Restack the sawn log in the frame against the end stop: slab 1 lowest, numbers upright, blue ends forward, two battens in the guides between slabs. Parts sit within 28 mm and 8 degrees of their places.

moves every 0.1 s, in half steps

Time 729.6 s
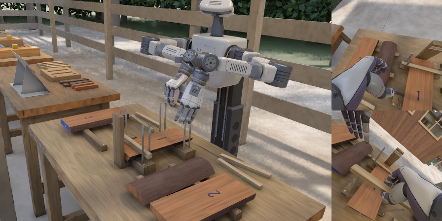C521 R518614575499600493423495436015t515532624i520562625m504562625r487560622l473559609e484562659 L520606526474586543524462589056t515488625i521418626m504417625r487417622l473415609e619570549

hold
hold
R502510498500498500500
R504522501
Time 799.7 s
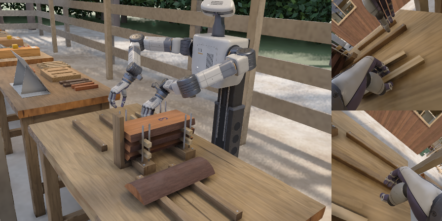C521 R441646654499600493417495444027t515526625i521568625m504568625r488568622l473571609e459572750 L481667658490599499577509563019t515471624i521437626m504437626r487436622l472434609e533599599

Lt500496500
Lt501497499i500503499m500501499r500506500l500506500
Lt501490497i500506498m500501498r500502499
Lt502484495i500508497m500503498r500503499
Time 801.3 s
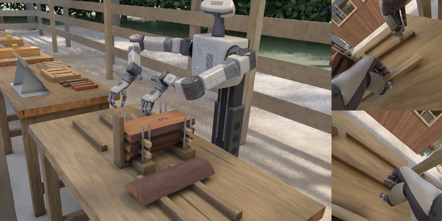C521 R441646654499600493417495444027t515526625i521568625m504568625r488568622l473571609e459572750 L481651648490599499578509562015t516469624i521439626m504439625r488440622l472443609e538596588

L495400436500502500500
L495402434500502500500t499484495r500502499l501500500
L496406430500504500500
L494406426
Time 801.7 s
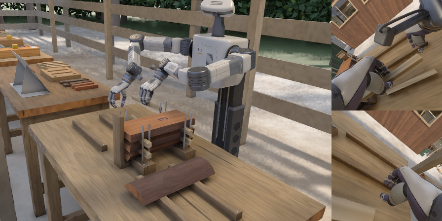C521 R441646654499600493417495444027t515526625i521568625m504568625r488568622l473571609e459572750 L480631635490599499579509560015t515469624i521439626m504439625r487440622l473442609e543583576

L495410422500502500500
L494412418498502500500
R509502495 L493420412498504500500e555460449
R528506491 L492428403
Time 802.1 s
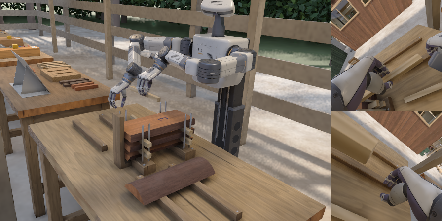C521 R441646654499600493417495444027t515526625i521568625m504568625r488568622l473571609e459572750 L478614618490599499581509559015t515469624i521439626m504439625r487440621l473442610e553572566

R552512480 L493448395500502500500
R571516474 L493466387500502502500
R585520468 L493486383l499501499
R591520467 L491500383500502502500
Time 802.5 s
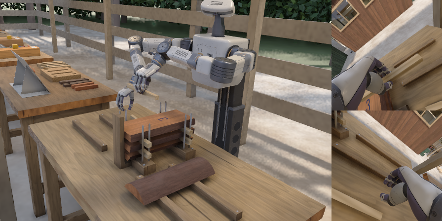C521 R454649649499600493417495444027t515526625i521568625m504568625r488568622l473571609e457575743 L477606596489599499581509557015t515469624i521439626m504439625r487440621l473442609e566569557

R593522467 L491510383500504500500
R587526468 L492514381
R569528473e495526436 L492516381
R547530484e498520453 L492520381500502502500
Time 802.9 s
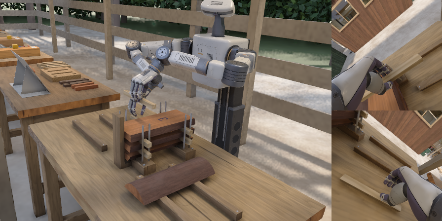C521 R471654642499600493417495444027t515526625i521568625m504568625r488568622l473571609e455581730 L475608572490599499583509556015t515469624i521439626m504439625r487440621l472443609e577571552

R526524492 L491522385
L492522389498502502500
L494520404
L495516424
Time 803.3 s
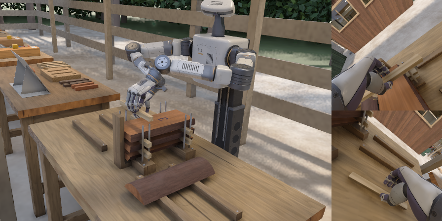C521 R475657641499600493417495444027t515526625i521568625m504568625r488568622l473571609e455583727 L473613549489599499583510554015t515469624i521439626m504439625r487440621l472443609e582574551

R500500500 L496510455500502500500
L499504482
L501500496
hold
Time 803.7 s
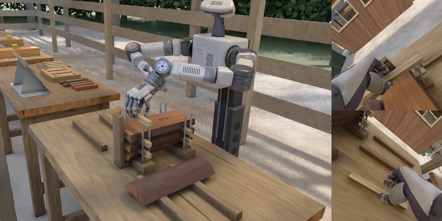C521 R475658641499600493417495444027t515526625i521568625m504568625r488568622l473571609e455583727 L473614543489599499584510554015t515469624i521439626m504439625r487440621l472443609e582575551

Lt499484495l501499501
R500502500 L500502502
R498514502 L497512504
R497528504500502502500 L497524504
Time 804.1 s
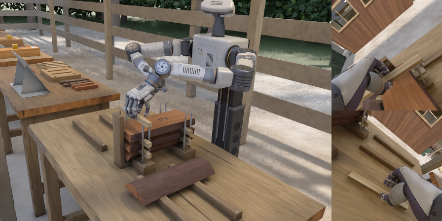C521 R475659642499600493417495444027t515526625i521568625m504568625r488568622l473571609e455584727 L473616544489599499584510554015t515469624i521439626m504439625r487440621l473442610e582575551

R499534506 L499536504l499501499
R499534504 L500540502
R500530502 L500538500
R500526500 L500534500
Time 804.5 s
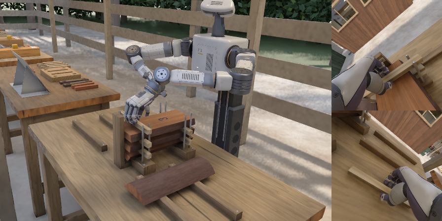C521 R474666642498600493417494445027t515526625i521568625m504568625r488568622l473571609e456588726 L473623544489599499584510554015t515469624i521439626m504439625r487440621l472443609e582578551

R500516500 L500520500
hold
hold
Rt500505500i500496500m500495500r500495500l500495500 Lt499488497i500507498r500501500
Lt500496499i500503499m500501499
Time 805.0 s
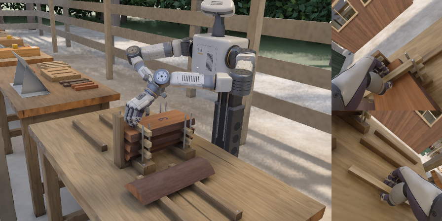C521 R474667642498600493417494445025t515527625i521567625m504567625r488567622l473570609e456589726 L473625544489599499584510554015t515470624i521439626m504439625r487440622l472443609e582580551

Rt500505500i500496500m500495500r500495500l500495500 Lt500501500i500499500m500499500r500499500l500499500
Rt500506500i500496501m500495500r500496500l500495500 Lt500503500i500497500m500497500r500497500l500496500
Lt500505500i500495500m500495500r500495500l500494500
Rt500503499i501500500m500499499r500495500l500495500 Lr500495500
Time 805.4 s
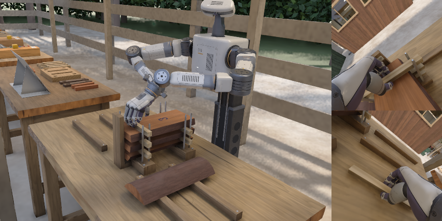C521 R475667642498600493417494445018t515529625i521562626m504562626r488562622l473563609e456589726 L473625544489599499584510554022t515473624i521436626m504437625r487437622l472439609e582580551

Rt501509497i500498498m500498498r500499499 Lt500501500i500496500m500496500r500495500l500491500
Rt501514495i500495497m500497498r500498499 Lr500496500
Rt501517495i499494498m500496499r500498499
Rt501517495i500493498r500498499
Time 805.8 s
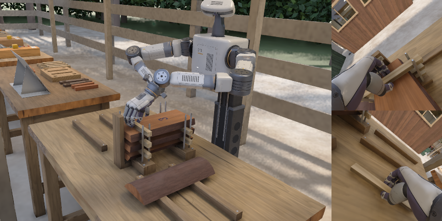C521 R475667642498600493417494445016t516532624i521563625m504562625r488561622l473560609e456589726 L473625544489599499584510554027t515474624i521432626m504433625r487432622l472431609e582580551

Ri500492498m500495498 Ll500499501
hold
Rt500516495
hold
R503490494 L500490500
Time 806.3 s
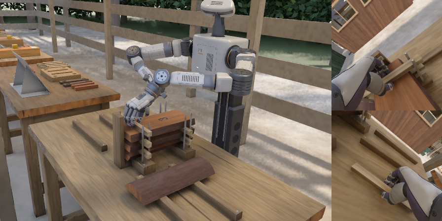C521 R475667642498600493417494445015t516532624i521563625m504561625r488561621l473560609e456589726 L473625544489599499584510554027t515474624i521432626m504433625r487431622l472430610e582580551

R506466487500498500500 L500472500
R514434478 L502460498502496500500
R519408471500498500500 L509462495504494501500
R524392466500498500500 L524470490508488501500t500512500i500488499m500488500r500489500l501489500
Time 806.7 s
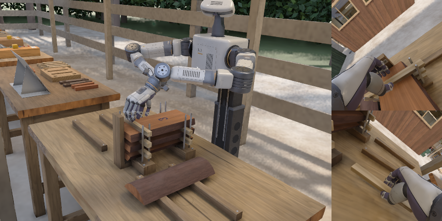C521 R477653638498600492417494444015t516532624i521563625m504561625r488561621l473560609e455583723 L474618544489599501582509556027t515474624i521432626m504432625r487431622l472430610e582577550

R524386464500496500500 L544480481516480501500t500517500i500484499m500484500r500488500l500484500
R525388462 L564482470522470502500t500515500i500486500m500486500r500488500
R525388462500496500500 L581482465528464503500m500493500r500492500l500493499
R525388462e505430458 L594480461532458503500
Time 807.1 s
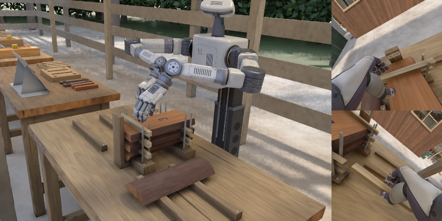C521 R482630630498600492419494442015t516532624i521563625m504561625r488561621l473560609e455572716 L487614538485598514568500574059t515490624i521416625m504417625r487417622l472414609e592576548

R524388464500496500500 L600480460534456502500
R527394458 L600480460534456502500
R535406447500496500500t499516494m501495498r500499500 L598480462532458501500
R547426429 L593482463532458501500
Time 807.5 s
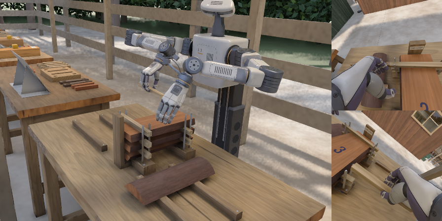C521 R489609620498600492420494440015t516532624i521563625m504561625r488561621l473560609e457559707 L507609531476592531542481589060t515491624i521416626m504416625r487415622l472413609e609575547

R555456414500496500500 L583484465528462501500
R561482403500496500500 L568488471524470502500
R564496399500496500500 L548490480516480501500
R564506399 L528494489510488500500
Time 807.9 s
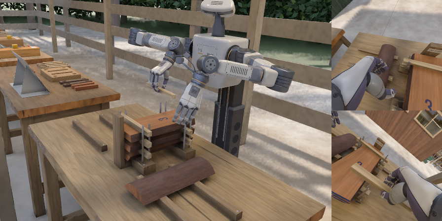C521 R501606601499600493422494438015t515532624i521563625m504562625r488561622l473560609e465555686 L519607526469587539525468591060t515491624i521416626m504416625r487415622l472413609e621574548

R563516401500498500500 L513496496
R561526405500496500500
R560532407
R552532420498496500500t498515495r500497499
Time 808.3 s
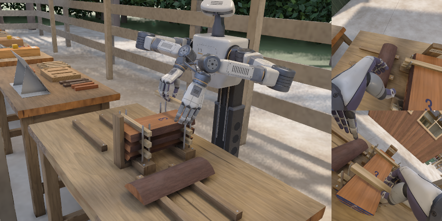C521 R514611582499600494423495436015t515532624i521563625m504562625r488561622l473560609e477557666 L520606526469586539524467591060t515491624i521416626m504416625r487415622l472413609e622574548

R539524438e545528449
R522516463e525526472
R509508485e510518488
hold
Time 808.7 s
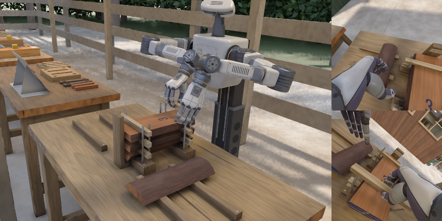C521 R518614575499600493424495436015t515532624i521562625m504562625r487561622l473560609e484562659 L520606526469586539524467591060t515491624i521416626m504416625r487415622l472413609e622574548

hold
R500498500
hold
hold
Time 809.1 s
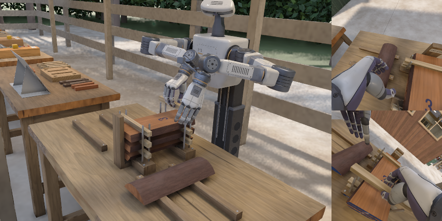C521 R518614575499600493424495436015t515532624i521562625m504562625r487561622l473560609e484562659 L520607526469586539524467591060t515491624i521416626m504416625r487415622l472413609e622574548

hold
R500498500
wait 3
R500510500
R502520502500498500500
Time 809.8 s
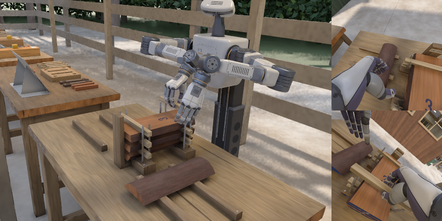C521 R518615575499600493424494436015t515532624i521562625m504562625r487561622l473560609e484562659 L520606526469586539524467591060t515491624i521416626m504416625r487415622l472413609e622574548

R502526502e496522501
R500526500e498532498
R500532500e498542498
R500536500e498536500
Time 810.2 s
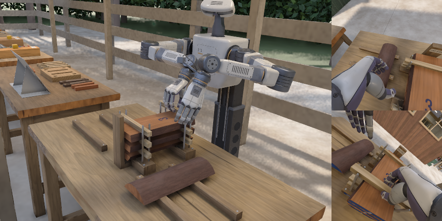C521 R518621575499600493424495435015t515532624i521562625m504562625r487561622l473560609e483568658 L520606526469586539524467591060t515491624i521416626m504416625r487415622l472413609e622574548

R500534500e500528498
R500526500t499511497i499494498m500496499
R500514500t499504499i500498499m500499499r500499500
Rt500499500i500501500m500501500r500501500l500501500
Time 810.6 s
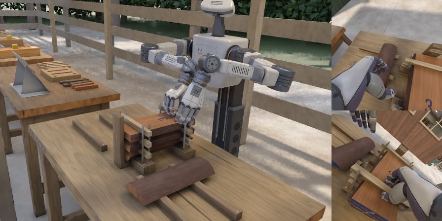C521 R518625575499600493424494435016t515531624i521563625m504562625r487561622l473560609e483572658 L520606526469586539524467591060t515491624i521416626m504416625r487415622l472413609e622574548

Rt500497500i501504500m500503500r500504500l500504500
Rt500496500i500505500m500505500r500505500l500505500
Rm500504500
Ri500501500
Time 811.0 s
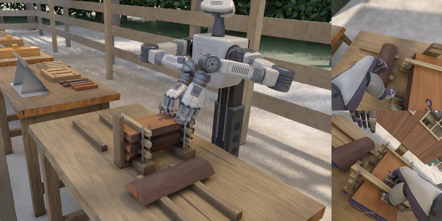C521 R518625575499600493424495435025t515527624i521568625m504567625r487566622l473565609e483572658 L520607526469586539524467591060t515491624i521416626m504416625r487415622l472413609e622574548

Rt500498500
Rt500499500
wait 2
R500480500 L487500506506490501500
R500462500t500494500i500506500m500506500r500508500l500511500 L474500512514480500500
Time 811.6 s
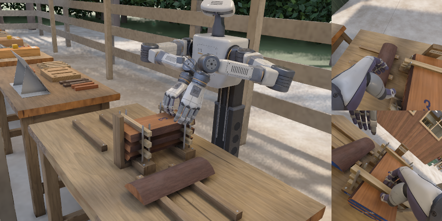C521 R518623575499600492424494435026t515527624i522567625m504567625r487566622l473565609e483571658 L519606527466585540520465591060t515491624i521416626m504416625r487415622l472413609e621574548

R492458501498504498500t500482500i500518500m500518500r500518500l498522501 L456498519524470502500
R480468501499510496500t500482500i500518500m500518500l499521500 L445498525528464503500
R457476501495520491500m500513500r500513500l500513499 L438498530532458503500
R435482501494530487500t500494500 L438498530534456502500
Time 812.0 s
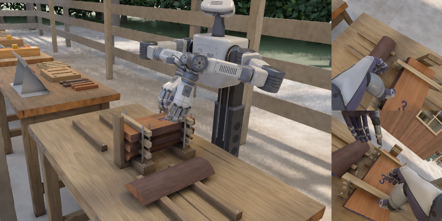C521 R513616575502599490418496443062t515509624i522585625m504586625r487585622l472588609e482568660 L507606532454576546497447585060t515491624i521416626m504416625r487415622l472413609e611574547

R411482501491540482500i499502500 L438496530534456502500
R398482501489544480500 L438494532532456501500
R391482500489548480500 L440492530532456501500
R391482500489548480500 L445490527530460503500
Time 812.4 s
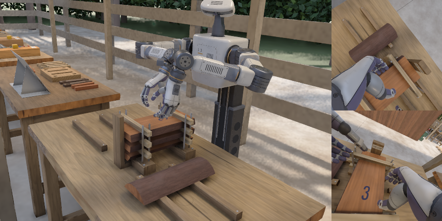C521 R492613575512597481404506471065t515507624i521587625m504586625r487587622l472589609e476569666 L494604538439564546474429566060t515491624i521416626m504416625r487415622l472413609e599575547

R391480500489548480500 L458492521524470502500
R392480502489548480500e485510516 L471494515516478503500
R400482501491544482500 L485496508508488501500
R413484501491540484500
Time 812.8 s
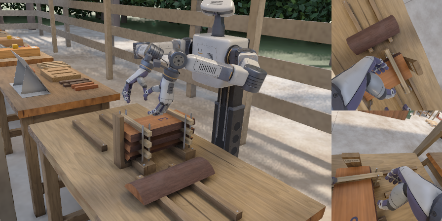C521 R471609574517594470402519502065t515507624i521587625m504586625r487587622l472589609e472570670 L489603541432559543467423554060t515491624i521416626m504416625r487415622l472413609e593575548

R433488499492530488500 L500500500
R455492501495520491500
R478494500497510495500
hold
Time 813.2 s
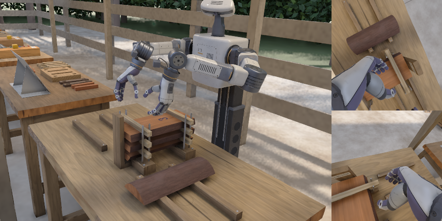C521 R463607574518592464404524513065t515507624i521587625m504586625r487587622l472589609e472570670 L489603541432559543467423555060t515491624i521416626m504416625r487415622l472413609e592575548

hold
R500500500
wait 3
R500502500
hold
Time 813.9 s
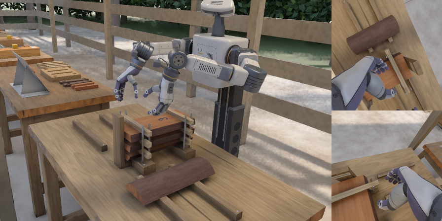C521 R463607574518592464404524513065t515507624i521587625m504586625r487587622l472589609e472570670 L489603541432559543467423555060t515491624i521416626m504416625r487415622l472413609e592575548

hold
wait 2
B500506500
B500517500
B501529500
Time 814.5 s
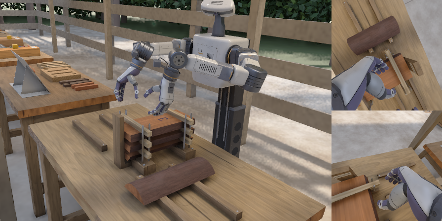C521 R464607573518591464404524513065t515507624i521587625m504586625r487587622l472589609e474570668 L490602539432560543467423555060t515491624i521416626m504416625r487415622l472413609e594575546

B501540501
B500550501
B500557501
B500562500
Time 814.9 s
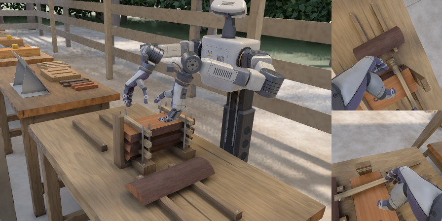C521 R477607555518592464404524513065t515507624i521587625m504586625r487587622l472589609e486570651 L503603522432559543467423555060t515491624i521416626m504416625r487415622l472413609e606575529

B500565500
B501565501
B501564501
B500559501
